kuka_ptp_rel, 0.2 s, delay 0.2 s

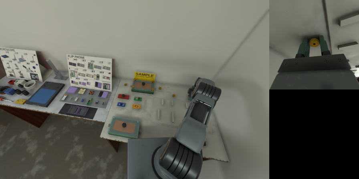R joints 36 73 55 0 52 -105, 540 -354 816, 0 0 -100, -93 37 0, 32. Torso joints 560. Base. Camera 17 164 1583, 64 -2 -77, -4 -100 0

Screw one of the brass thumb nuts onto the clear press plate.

GRIP(16.0)
